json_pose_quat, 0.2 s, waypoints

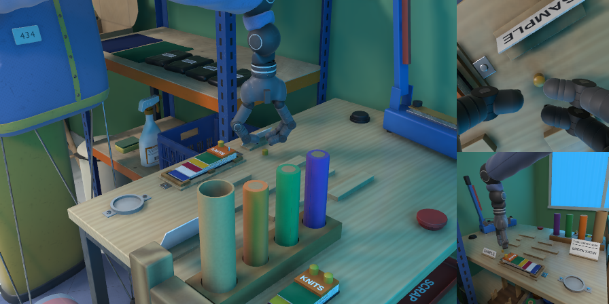R 682 246 39, 0 -1 -100, 65 76 0, 18, tips 0 -21 158, 15 19 160, -15 20 160. Camera 1415 -709 603, -60 67 -44, 75 66 -2
{"arm": {"position": [0.682, 0.246, 0.039], "rotation": [0.002, 0.347, 0.938, -0.003], "gripper": 0.018, "thumb": [0.000, -0.021, 0.158], "index": [0.015, 0.019, 0.160], "middle": [-0.015, 0.020, 0.160]}}

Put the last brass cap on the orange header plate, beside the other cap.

{"arm": {"position": [0.680, 0.249, 0.032], "gripper": 0.017}}
